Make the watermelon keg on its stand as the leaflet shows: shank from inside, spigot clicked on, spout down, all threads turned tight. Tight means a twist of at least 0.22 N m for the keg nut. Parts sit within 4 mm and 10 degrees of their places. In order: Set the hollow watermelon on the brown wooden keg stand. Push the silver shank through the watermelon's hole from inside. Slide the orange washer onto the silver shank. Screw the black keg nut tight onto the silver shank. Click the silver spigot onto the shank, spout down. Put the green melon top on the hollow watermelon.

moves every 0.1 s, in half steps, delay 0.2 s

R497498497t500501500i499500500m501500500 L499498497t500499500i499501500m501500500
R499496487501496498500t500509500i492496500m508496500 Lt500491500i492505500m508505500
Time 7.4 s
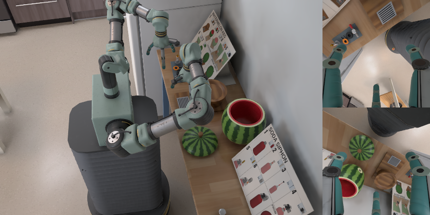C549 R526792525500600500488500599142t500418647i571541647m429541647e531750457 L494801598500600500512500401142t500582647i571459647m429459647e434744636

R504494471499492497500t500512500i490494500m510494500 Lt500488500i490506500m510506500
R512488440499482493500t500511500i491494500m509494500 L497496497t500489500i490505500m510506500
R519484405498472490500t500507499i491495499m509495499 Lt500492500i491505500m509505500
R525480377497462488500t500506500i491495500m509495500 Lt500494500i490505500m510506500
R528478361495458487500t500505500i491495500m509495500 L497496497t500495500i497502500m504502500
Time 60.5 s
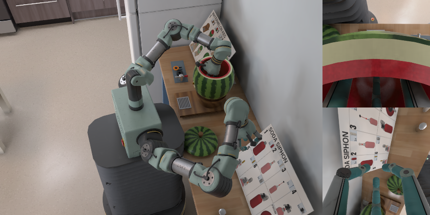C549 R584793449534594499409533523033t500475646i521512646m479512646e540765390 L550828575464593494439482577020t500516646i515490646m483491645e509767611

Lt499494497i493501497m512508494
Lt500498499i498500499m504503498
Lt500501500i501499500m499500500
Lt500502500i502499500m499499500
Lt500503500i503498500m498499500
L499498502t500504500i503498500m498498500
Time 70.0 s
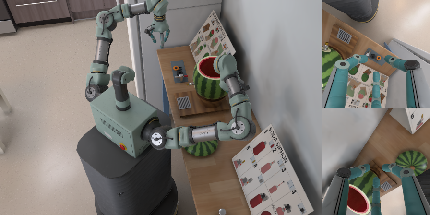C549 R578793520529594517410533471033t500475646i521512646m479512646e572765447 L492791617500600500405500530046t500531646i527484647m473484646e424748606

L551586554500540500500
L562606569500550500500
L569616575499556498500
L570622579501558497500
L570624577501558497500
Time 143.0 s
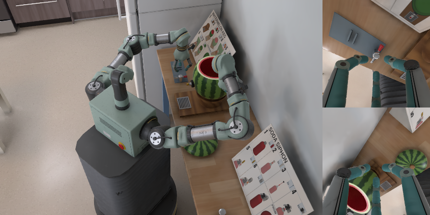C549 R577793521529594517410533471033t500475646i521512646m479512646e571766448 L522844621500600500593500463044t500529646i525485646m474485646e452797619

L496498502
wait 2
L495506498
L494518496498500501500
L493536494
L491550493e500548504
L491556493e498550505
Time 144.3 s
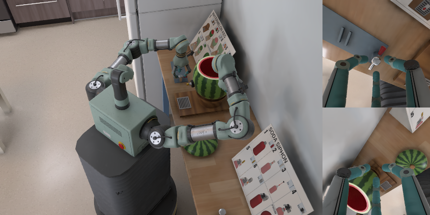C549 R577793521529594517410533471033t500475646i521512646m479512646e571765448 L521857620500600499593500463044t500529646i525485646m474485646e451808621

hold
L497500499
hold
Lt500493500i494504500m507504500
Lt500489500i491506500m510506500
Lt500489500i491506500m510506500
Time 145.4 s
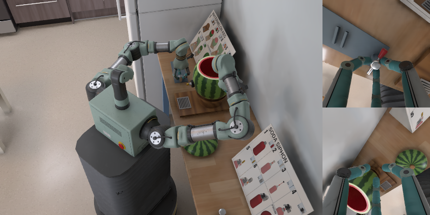C549 R577793521529594517410533471033t500475646i521512646m479512646e571765448 L521860620500600500593500463024t500519646i518490646m483491646e450810621

Lt500483491i476513485m520511487
Lt500486493i479512487m518510489
hold
Li479513487
hold
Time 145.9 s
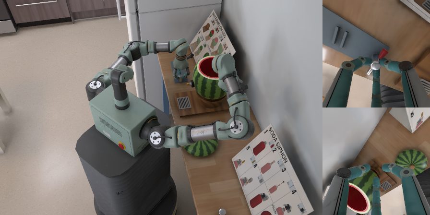C549 R577793521529594517410533471033t500475646i521512646m479512646e571765448 L521860620500600499593500463020t500517645i517490646m486492645e450810621

hold
L496486500
L496472500
L498448501
L497428499
L497410499t500484491i478514485m520510488
L497404499t500481490i475515483m522511486
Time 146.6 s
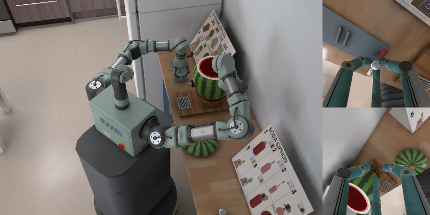C549 R577793521529594517410533471033t500475646i521512646m479512646e571765448 L521855620500600500593500463020t500518645i517491646m486492645e451805621

L497404499t500479488i472517480m525513483
L497410499t500478487i471517478m526514481
L497426499e515456485
L497448499
L498472501
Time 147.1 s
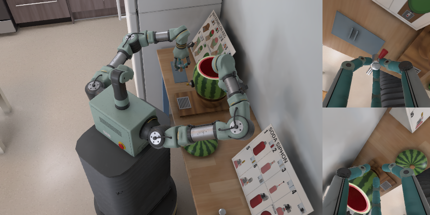C549 R577793521529594517410533471033t500475646i521512646m479512646e571765448 L521836620500600500593500463019t500517645i517490645m486492645e452791618

hold
L496494500
hold
hold
B500500501
B496497508
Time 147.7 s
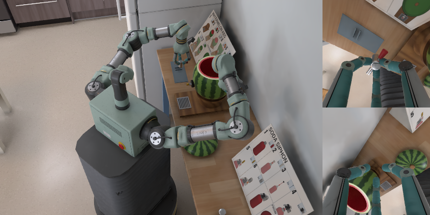C549 R577793521529594517410533471033t500475646i521512646m479512646e571766448 L521831620500600500593500463019t500517645i517490645m486492645e452789618

B490491520
B483483535
B477477548
B472471560
B469467568
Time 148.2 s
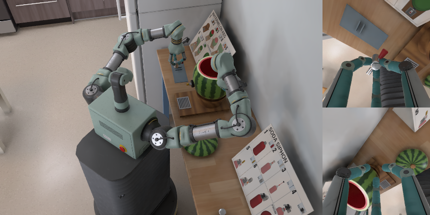C549 R574793525528594519413533463033t500475646i521512646m479512646e575766451 L509831618500600499596500472019t500517645i517490645m486492645e441789609

B467465574
L502500500 B466464575
Li471518478m526513482 B466465574
B468467570
B472471563
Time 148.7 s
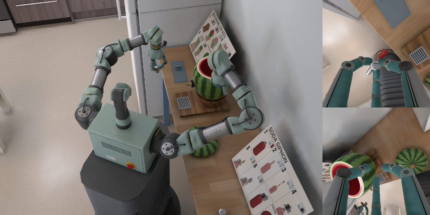C549 R567793533522594526426533442033t500475646i521512646m479512646e587766462 L480831606500600499600500498019t500517645i517490645m486492645e417789580

B476475552
B482481539
B488488525
B495495511
hold
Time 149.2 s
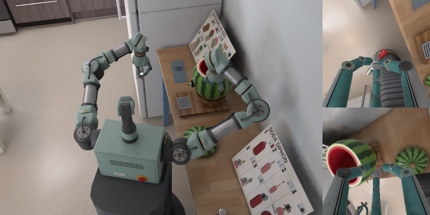C549 R561793537517594530437533430033t500475646i521512646m479512646e593765471 L463831594500600500599500515019t500517645i517490645m486492645e405789558

hold
hold
hold
hold
hold
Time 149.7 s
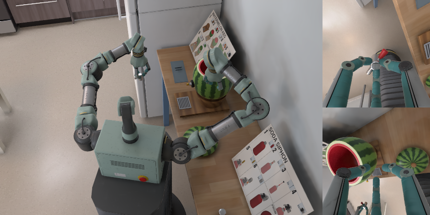C549 R561793538517594530437533429033t500475646i521512646m479512646e593766471 L462831594500600499599500516019t500517645i517490645m486492645e404789557

hold
hold
L506496489501504492500
L517494476504510484500
L534492454508520471500
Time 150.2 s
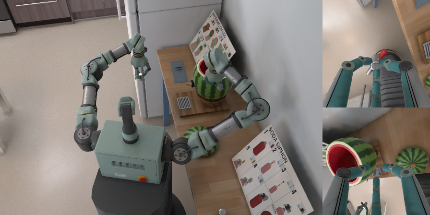C549 R561793538517594530437533429033t500475646i521512646m479512646e593766471 L463831594500600499599500516019t500517645i517490645m486492645e405789557

R498496498500498500500 L548492440514526457500t501479488i471519478
R507494509501488496500 L557492433517530446500
R521494527501474492500 L559492437520528438500
R543490558502450486500 L556492445521526434500
R562488583501428480500 L553494452523522432500e467632490
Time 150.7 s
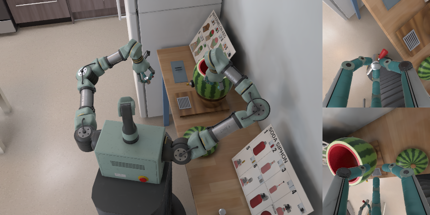C549 R562793539516594530440534427033t500475646i521512646m479512646e593766471 L473830584527596506596473498019t500517645i517491645m486492645e397799558

R577484603502412472500 L550498458523518432500e474642481
R584484612504404468500 L547500464523514432500e484646472
R588482614505402464500 L545500468523512434500e489648460
R588484614507402461500 L542500469523510434500t501479488i470519477m525512483
R584486612509404459500 L542502469522508436500
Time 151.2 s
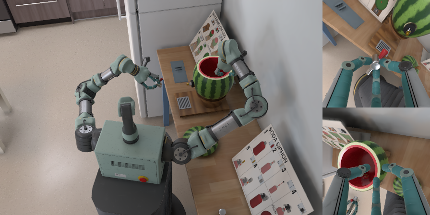C549 R578790561511591540503540408033t500475646i521512646m479512646e592767477 L487829574574566514567430475019t500517645i517491645m486492645e389833554

R579492605509410459500 L542502473524506437500
R564512583508430467500 L542502473524506439500
R545534558507452477500 L542502475524504439500
R526554532506474487500 L545500478521502444500
R513560512 L549500482518500454500
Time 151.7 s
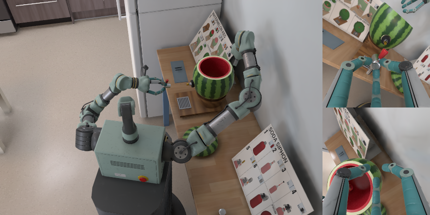C549 R594792582507586550563535431033t500475646i521512646m479512646e588769488 L497828569596522517527413458019t500517645i517491645m486492645e393863540

R504552501 L545498492512500471500
R500538498 L534498498
L520498501503500494500
R496506499
hold
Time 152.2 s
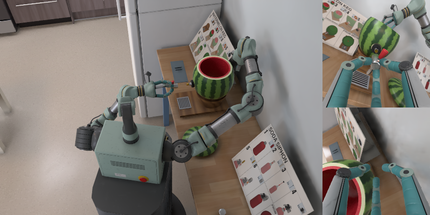C549 R597802584507585551567534434033t500475646i521512646m479512646e591775487 L506828567598500517509413451019t500517645i517491645m486492645e401874531

L498496498
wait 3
R496496497 Lt501479488i470519476m525512484
R496494497
hold
hold
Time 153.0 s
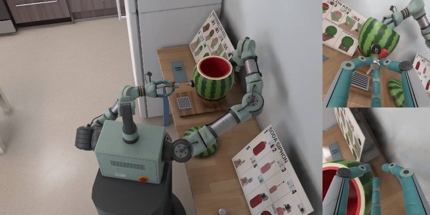C549 R596803584507585552567534434033t500475646i521512646m479512646e592776487 L507828567598500517508413451019t500517645i517491645m486492645e402874531

hold
R496500497 L504496499498500500500
R496504497 L512498500
R496510497 L528498502494500499500
R496516497 L540498503492500499500t501479487i469519475m524512484
R497522496 L546496504490500499500t501479487
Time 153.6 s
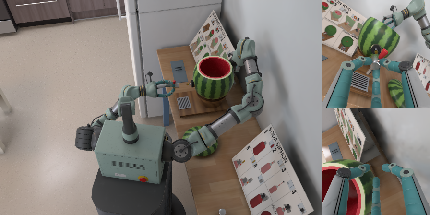C549 R596803584507585552567534434033t500475646i521512646m479512646e592776487 L509828567598500517508413452019t500517645i517491645m486492645e404874531

R497524496 L546496504490500499500t501479488e552498501
R495522495 L536496505t501479488i470519476
R495520495 L524498503
R492518497 L512498502
R492514497498500500500 L506498499
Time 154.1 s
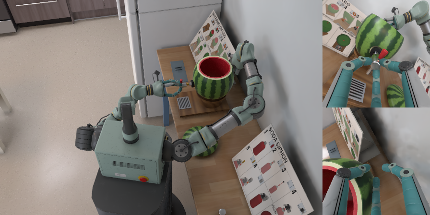C549 R596808584507585552567534434033t500475646i521512646m479512646e593778486 L517828568599500517508410457019t500517644i517491645m486492645e412874531

R492508497
R494504497
R494502497 Lt501479488m524512485
Lt501479488
Lt501479488
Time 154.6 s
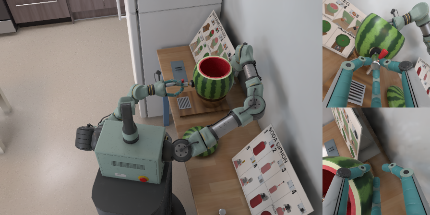C549 R595811583507586551567534434033t500475646i521512646m480513646e594780485 L519828569598500517508410457019t500517644i517491645m486492645e414873531

Rm498500500 Lt501479488i469519475
Rm498500501 Lt501479488
L498496500t501479488
Rm497499501 L502496500t501479488
L506496501t501479488
R494496497 L510498499t501479488
R490496497 L512498500t501479488
R484496498 L517498496t501479488
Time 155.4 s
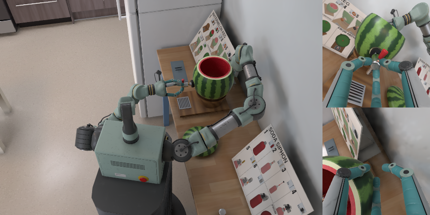C549 R595812583506586551567534434033t500475646i521512646m479513647e594780485 L520828569598500517508410457019t500517644i517490645m486492645e415873531

R480496497 L519498494t501479488i470519476
R476498499m495497500 L527498493t501479488
R474498499m494497500 L533498492t501479488
R470498500m492496501 L538500491i471517480m527515480
R464498499m490494501 L541500491
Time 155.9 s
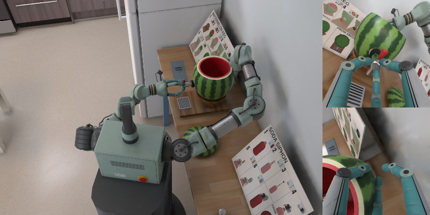C549 R593811583507586551568534434032t500476646i521512646m485518646e594780485 L521828569598500518508410457019t500516644i517490645m486492644e417873531

R462498499t500496501m487492502 L541500491
R462500499m485490502
Rt500494501m483488502 L539498493i471518481m525516483
Rt500494502m482487502
Rt500493502m480486502
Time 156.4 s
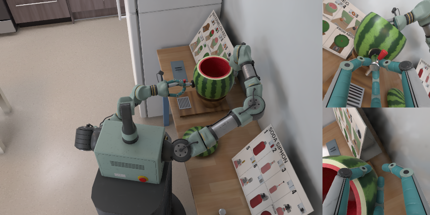C549 R593811583506586551567535434031t500479646i521512646m488521645e594780485 L522828568598500519508410457019t500515643i517489644m487491643e418873531

Rt500493502m479485503
Rt500493502m478485503
Rm476484502
R474504497t500493501m475483501 L531498496
R484504496t500493501m474482501 L523498497
R490504497m474483501 L516498498
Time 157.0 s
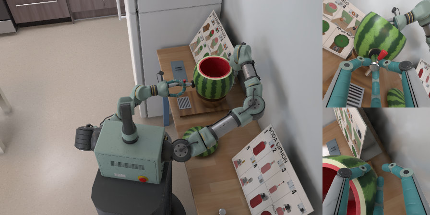C549 R593811583506586551567534435032t500475647i521512646m486519646e594780485 L523828568598500519508410457019t500515643i517489644m487491643e418873531

R492502497500502498500m474484501 L512498498
R492500497m474484500 L508498497
R492498497t500499500m474484499 L504498497
R490498497t500503499
Rt500505499 L505498495
